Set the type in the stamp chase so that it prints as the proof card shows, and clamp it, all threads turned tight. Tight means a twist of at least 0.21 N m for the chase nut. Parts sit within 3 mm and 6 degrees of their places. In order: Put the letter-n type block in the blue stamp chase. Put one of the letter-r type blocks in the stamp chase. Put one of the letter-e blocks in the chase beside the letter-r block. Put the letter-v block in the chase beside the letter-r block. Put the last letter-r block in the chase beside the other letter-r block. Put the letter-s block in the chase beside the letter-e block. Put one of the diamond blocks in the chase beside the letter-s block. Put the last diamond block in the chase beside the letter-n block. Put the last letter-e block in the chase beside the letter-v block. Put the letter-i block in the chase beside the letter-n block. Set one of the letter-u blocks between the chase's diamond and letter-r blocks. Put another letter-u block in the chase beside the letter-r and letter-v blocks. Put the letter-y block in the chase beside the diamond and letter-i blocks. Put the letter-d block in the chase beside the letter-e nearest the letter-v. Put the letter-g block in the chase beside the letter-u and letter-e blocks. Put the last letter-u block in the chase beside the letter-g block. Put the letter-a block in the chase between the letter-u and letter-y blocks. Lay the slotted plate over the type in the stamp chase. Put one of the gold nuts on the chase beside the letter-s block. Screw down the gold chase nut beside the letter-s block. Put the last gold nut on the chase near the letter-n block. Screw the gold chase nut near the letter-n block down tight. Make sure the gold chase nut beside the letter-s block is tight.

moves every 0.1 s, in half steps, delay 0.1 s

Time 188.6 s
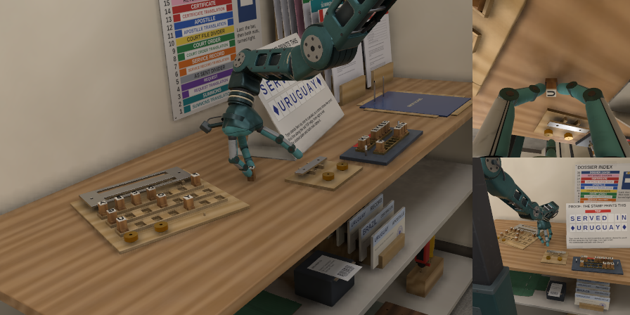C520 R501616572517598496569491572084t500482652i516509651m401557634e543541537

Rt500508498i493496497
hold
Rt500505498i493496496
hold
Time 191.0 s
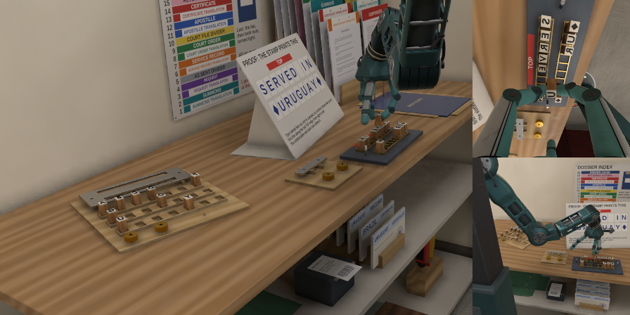C520 R586600609504600494550493414081t500485652i515508650m401557634e584554532

R544522522499520498500
R521516509
R505506502
R500500500500500500500
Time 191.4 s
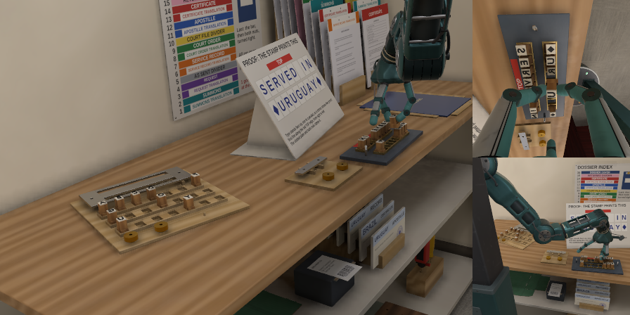C520 R594604613503600492539491408081t500485652i515508650m401557634e588550537

hold
R500500500
R500502500
R500510500
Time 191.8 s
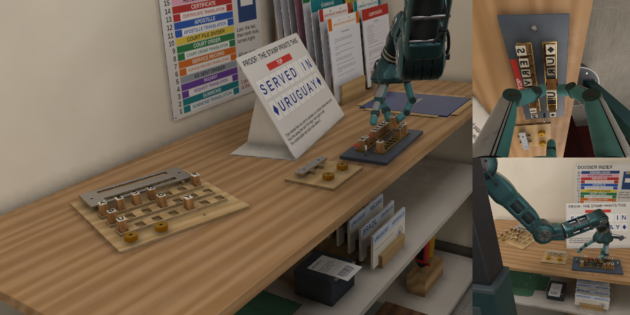C520 R594604613503600492539491408081t500485652i515508650m401557634e588550537

R502518499498502501500
R502524499
R500526500
R500522500
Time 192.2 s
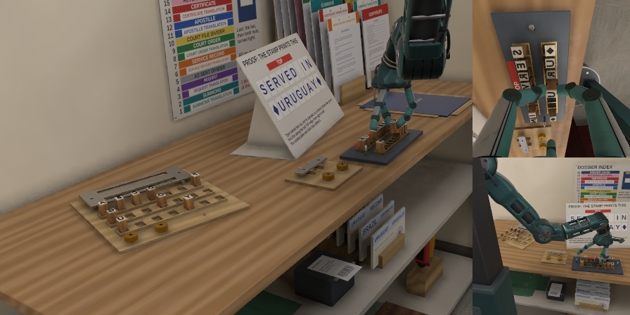C520 R594608613502600490538490408081t500485652i515508650m401557634e588550537

R500516500
R500510500
R498508501
R497506499501500502500
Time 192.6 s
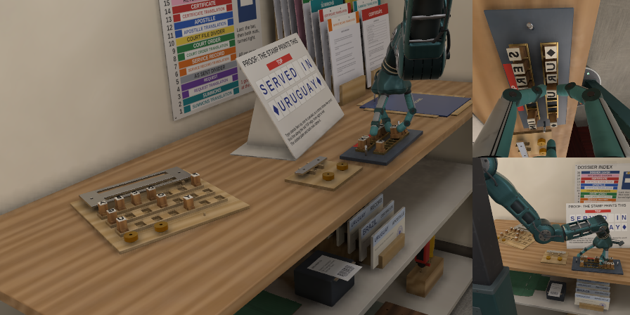C520 R594611613502600491538490408081t500485652i515508650m401557634e588550537

R496502500
hold
R497500499
R499504498499500503500
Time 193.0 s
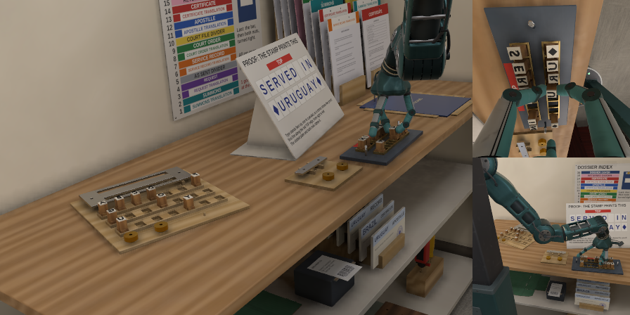C520 R594611613502600491539491408081t500485652i515508650m401557634e588550537

R502506499498500507500
R507506502497500514500
R510504503497500520500
R510504503497500520500
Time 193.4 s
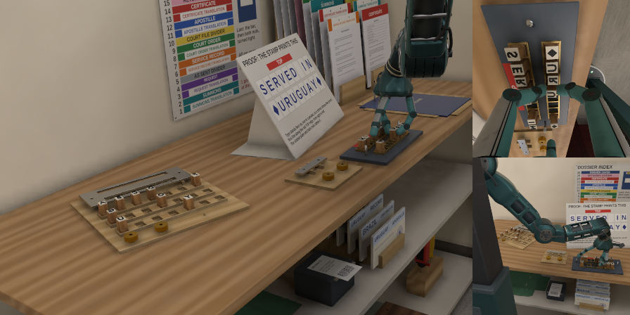C520 R594612613495599489539492408081t500485652i515508650m401557634e590549538

R507502502497500516500
hold
R502500499
hold
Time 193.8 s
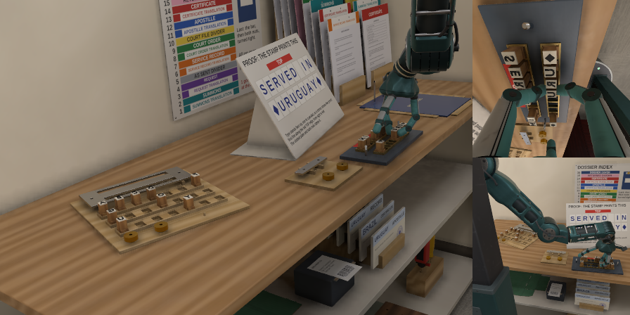C520 R595613613485598488540495408081t500485652i515508650m401557634e594547541

R500500500
Rt500495499i503502499
Rt500496499
Rt500496499
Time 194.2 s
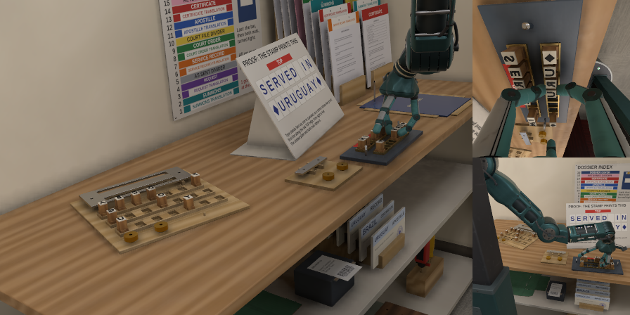C520 R595613613485598488540495408084t500482651i516509649m401557634e594547541

Rt500495500i504502500
Rt500496501i504502502
Ri502501502
Rt500499501i500500501
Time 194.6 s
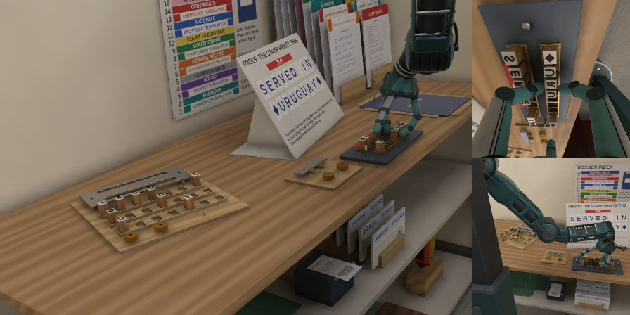C520 R595613613486598488540495408091t500477652i520512651m401557634e594547541

Ri500500501
Ri500500501
hold
Ri500500501
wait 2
R499472498
R492446495501496502500
R455444472505482502500
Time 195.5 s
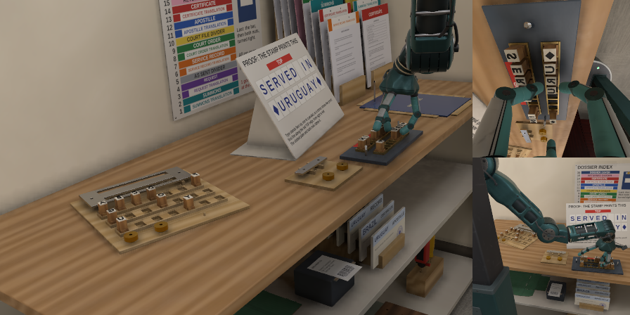C520 R595609613486598488540495408091t500476652i520512652m401557634e594547540

R414464447507466502500
R388484433511452502500
R378494437516442503500
R378502441518432502500
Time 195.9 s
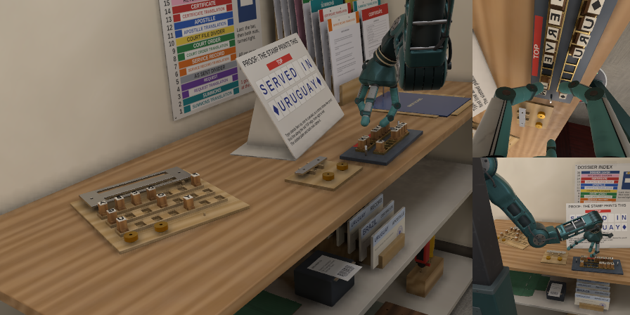C520 R577603603487599492563502422091t500476652i520512652m401557634e587554531

R377502445517426500500
R377502445516424498500
R377502445516422498500
R377502444518420497500
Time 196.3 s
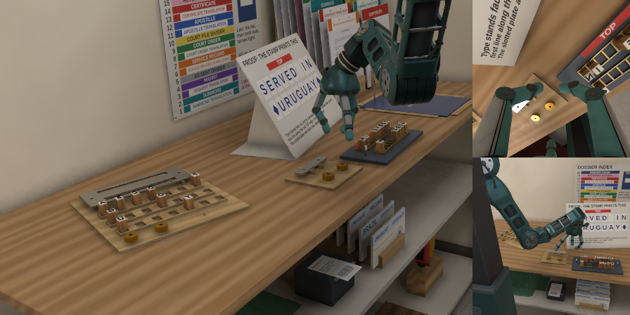C520 R548603591492600500596508472091t500476652i520512652m401557634e577559522

R380500440518420496500
R383500433514420493500
R390500428514422491500
R394500422514422491500
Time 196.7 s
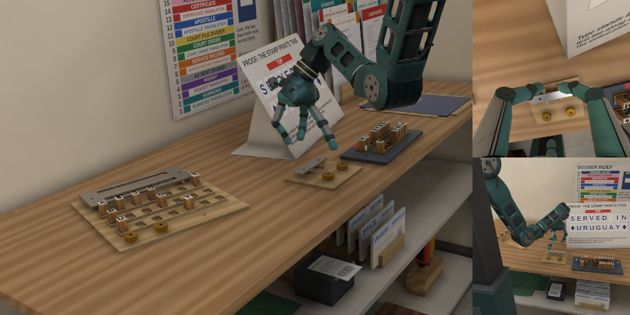C520 R527603580495600507597503523091t500476652i520512652m401557634e570559520

R398500414515422488500
R400500409514422486500
R405502405511422485500
R406500403511424483500
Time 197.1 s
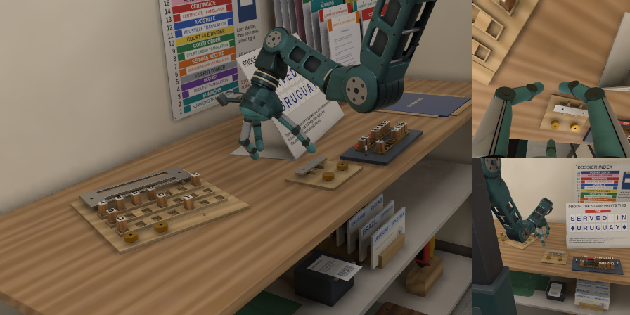C520 R505603563498599516569489571091t500476652i520512652m401557634e561558517

R407500405510428481500
R405500405508432482500
R404502410506438483500
R410504420505450485500
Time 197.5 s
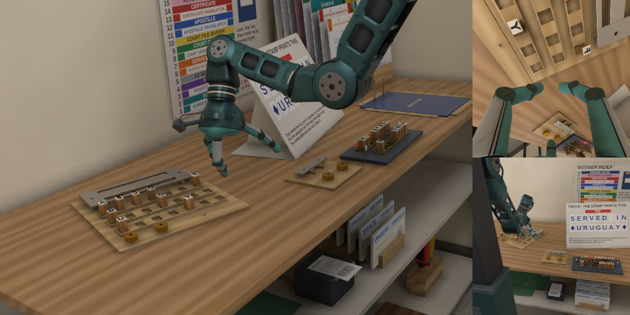C520 R485603544501597523523477595091t500476652i520512652m401557634e546554513

R420506434504462488500
R439510452502474493500
R458514469501482497500
R479512484
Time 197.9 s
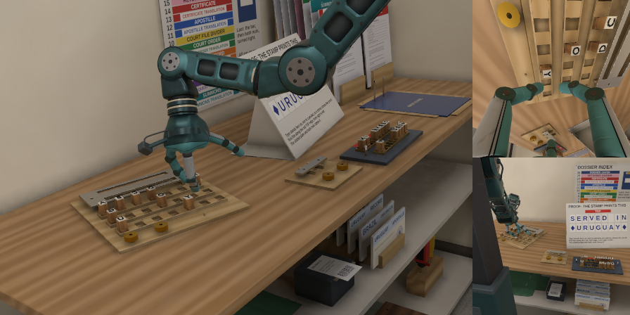C520 R469606531503596527495473596091t500476652i520512652m401557634e528544510

R492504496500498500500
hold
hold
R500510500
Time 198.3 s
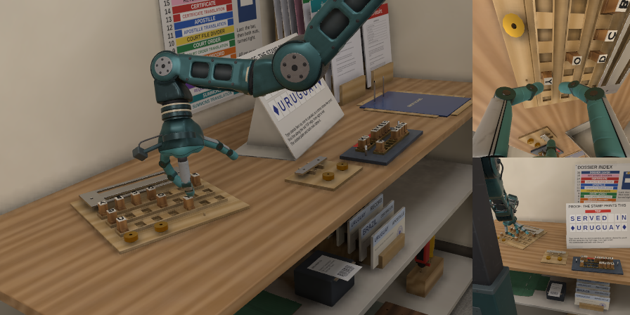C520 R468606531503596527494473596091t500476652i520512652m401557634e527543510

R500518500
R500526500
R500528500
R500526500
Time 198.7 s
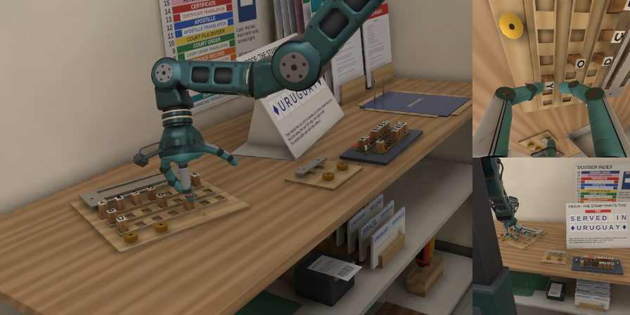C520 R468610531503596527494473596091t500476652i520512652m401557634e527543510

R500520500
R500512500
hold
hold
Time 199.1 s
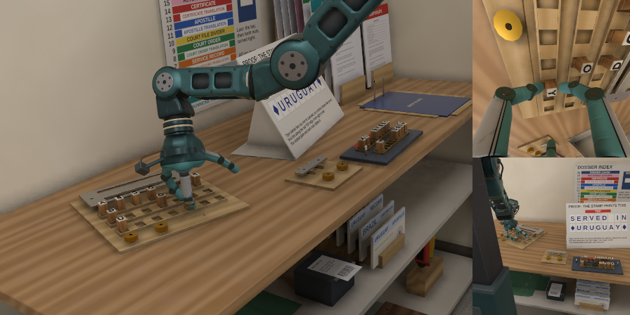C520 R468614531503596527494473596091t500476652i520512652m401557634e526542510

R500500500
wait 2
Rt500505500i497498500
Rt500507499i493496497
Rt500507499i493496497
Rt500508498i493496497
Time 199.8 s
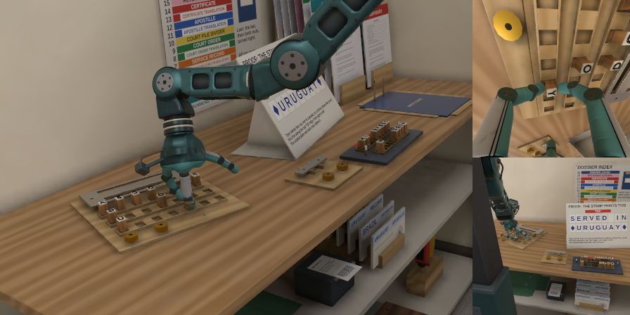C520 R468614531503596527494473596086t500480652i518510652m401557634e526542510

Rt500507498i493496496
Rt500507499
hold
hold
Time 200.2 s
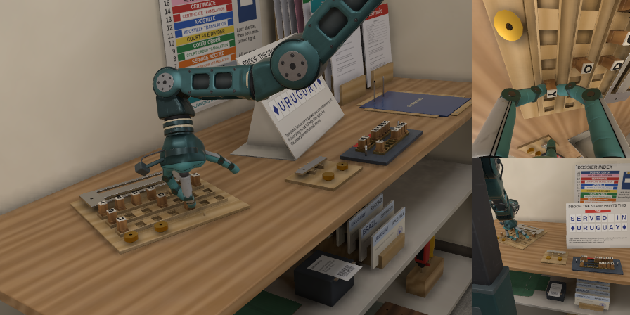C520 R468614531503596527494473596082t500484652i515509650m401557634e526542510

Rt500508498
Rt500508497
hold
hold
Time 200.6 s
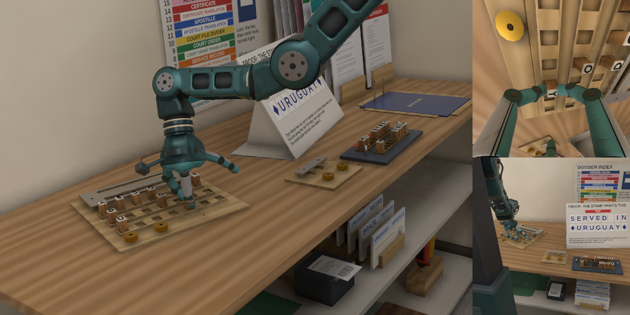C520 R468614530503596527494474596082t500484653i515509650m401557634e526542510

R499496503
R499484503e500486500
R499468503e500468500
R499452503e500456500
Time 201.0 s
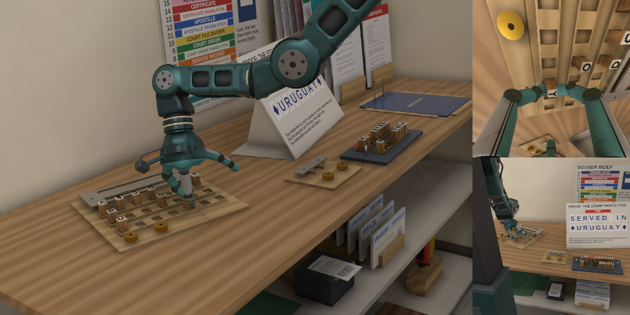C520 R468612531503596527494474596081t500485653i515509650m401557634e526542510

R500444500e502456499
R502446499e502458499
R501454497e500458500
R500460500e500456500
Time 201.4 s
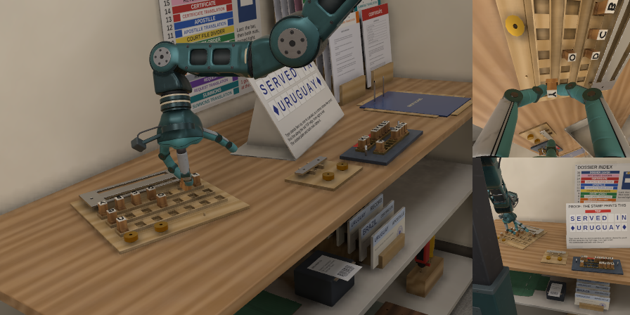C520 R468599531503596527494473596081t500486653i515509650m401557634e526530510

R500458500e498456501
R500460500e498456501
R500472500e498456501
R500486500e498472501
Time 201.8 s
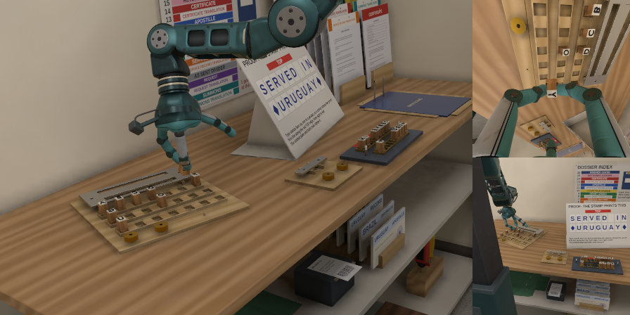C520 R467592531503596527494473596081t500486652i515509650m401557634e526521510

hold
hold
hold
hold
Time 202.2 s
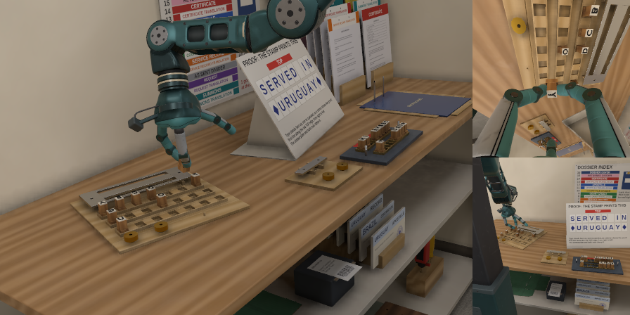C520 R468591531503596527494473596081t500486652i515509650m401557634e526520510

R522496513
R547494529
R577498546501498502500
R595502561502498506500
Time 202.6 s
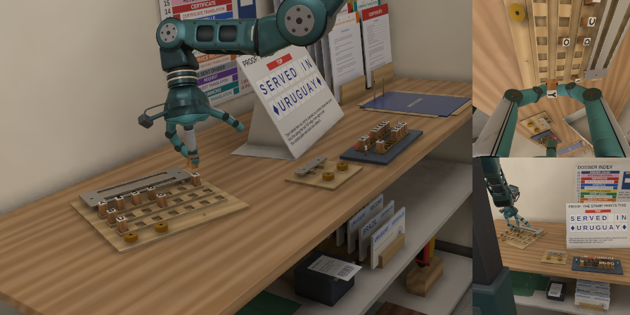C520 R474591534502596527494473596081t500486652i515509650m401557634e530523510

R606508567505498509500
R603510570509496512500
R598510574515494518500
R595510578524492523500
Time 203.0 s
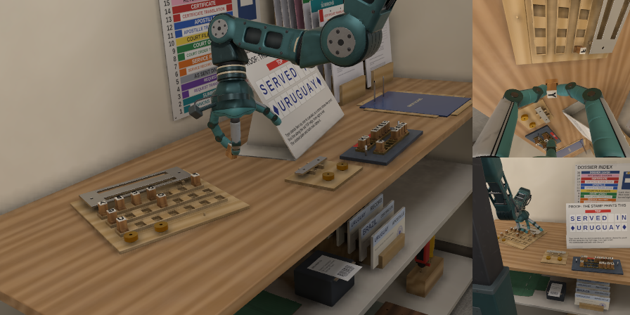C520 R495592548494595531494469595080t500486652i515509650m401557634e549534510

R590512582533492526500
R584512588542492527500
R578512595551492528500
R574512596557492526500
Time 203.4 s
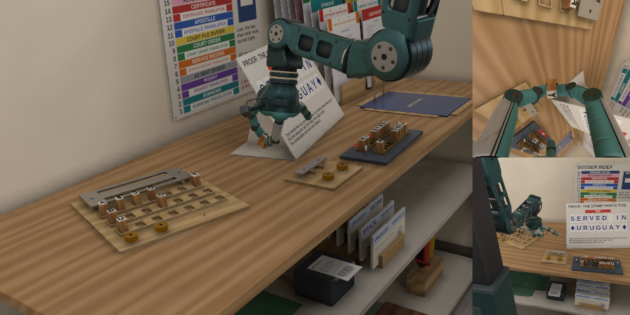C520 R513594566474582552496446584080t500486652i515509650m401557634e569541503

R574512594560496518500
R575512594559500510500
R582512589549502501500
R588510580537504490500
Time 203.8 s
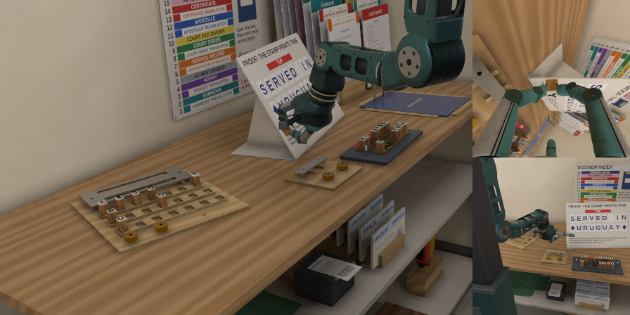C520 R530596586465552578501417555080t500486652i515509650m401557634e579542493

R598508568520504480500
R605506553500504470500
R606506533475502467500
R600504516458500467500
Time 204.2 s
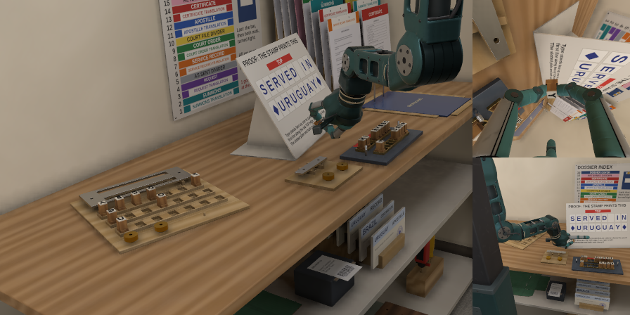C520 R551597598474550582488413549080t500486652i515509650m401557634e579542495

R594502506444498470500
R588502501436494472500
R584504503431490481500
R582506508431490487500
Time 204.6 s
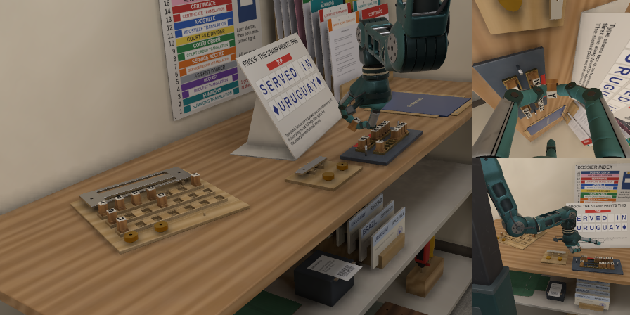C520 R571599597483582555471443577080t500486652i515509650m401557634e579540511

R573508513443490491500
R559510514460492496500
R539512513476496498500
R525512510489498498500
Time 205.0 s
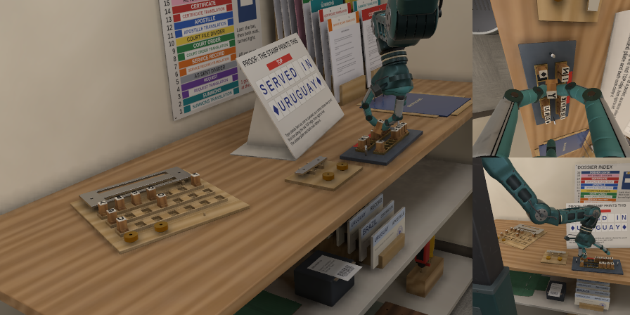C520 R585602598483596521464474590080t500486652i515509650m401557634e583529535

R510508505496498500500
R503502501
hold
hold
hold
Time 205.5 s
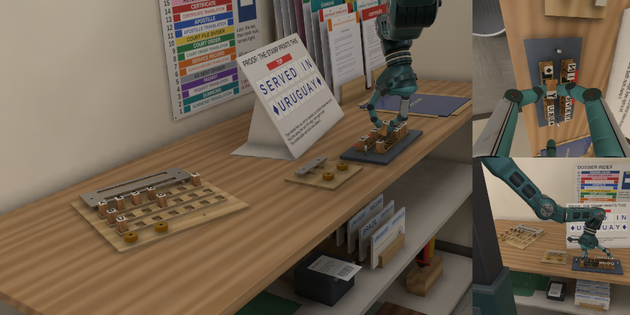C520 R587603599483597518463477590080t500487652i515509650m401557634e585525542

R500498500e499508498
Re499518496
Re498526494
R500502500
Re499512498
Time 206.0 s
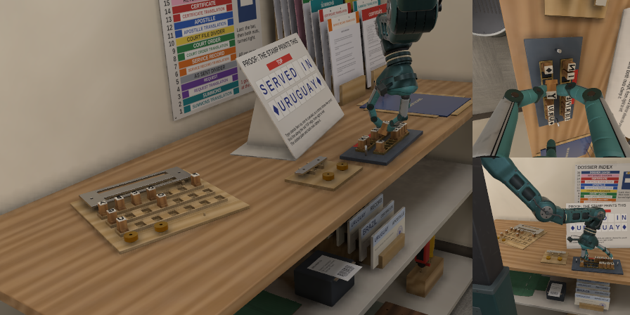C520 R587603599483597518463477590080t500487652i515509650m401557634e585528541

R500500500
hold
hold
hold
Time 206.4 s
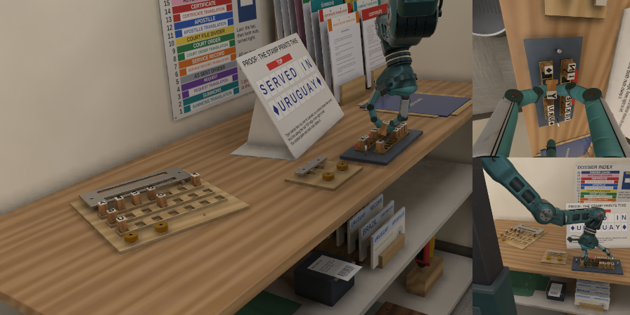C520 R587603599483597518463477590080t500487652i515509650m401557634e585530540

R497502497505504490500
R493506494509508479500
R490508491511508477500
R491508493511508477500
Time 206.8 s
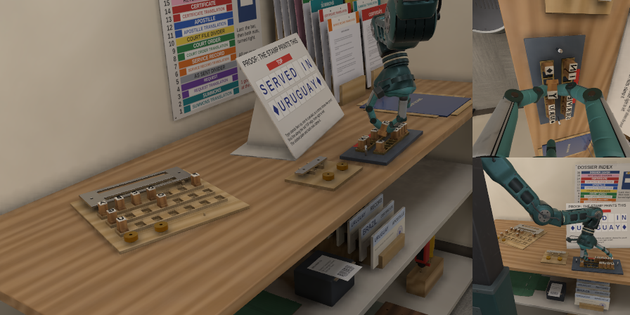C520 R587604599491597521464477590080t500487652i515509650m401557634e583532538

R493508494509506479500
R494506496507506485500
R497504497506504487500
R497504499505504490500
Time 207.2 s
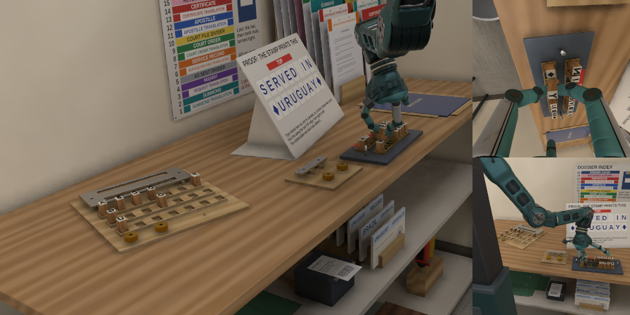C520 R586605598506596527465477591080t500487652i515509650m401557634e579535533

R497514497
R499522498
R500522500
R500518500
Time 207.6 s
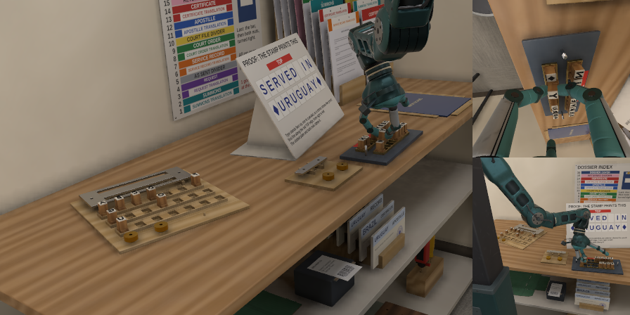C520 R585608597511595529466476591080t500487652i515509650m401557634e577535532

R500512500
R500508500
hold
R501502497
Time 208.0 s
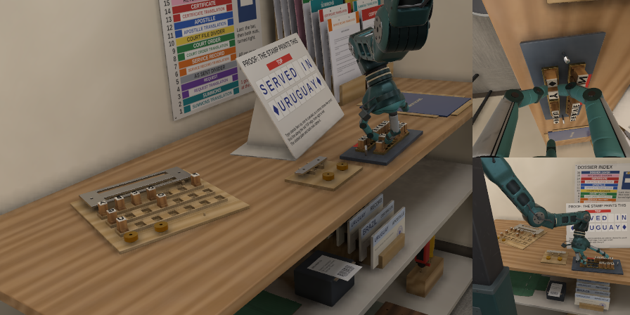C520 R585611597511595529466476591080t500488652i515509650m401557634e577534533

R500500496
R500502496
R499504498497500499500
R501506502493500498500
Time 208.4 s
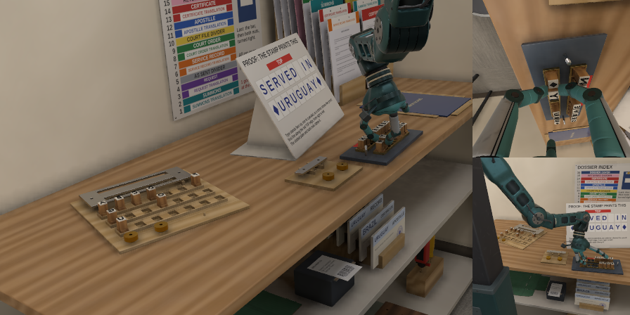C520 R586611597511595529466476591080t500488652i515509650m401557634e577535533

R499506509486500497500
R498508511479500495500
R498508511479500495500
R498506505484500497500
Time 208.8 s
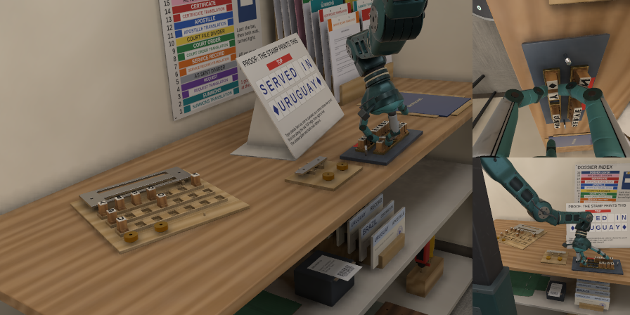C520 R586612598513597520465485593080t500487652i516509650m401557634e576528542

R497504499491500499500
R497504497t500507497i494497498
hold
Ri495497498
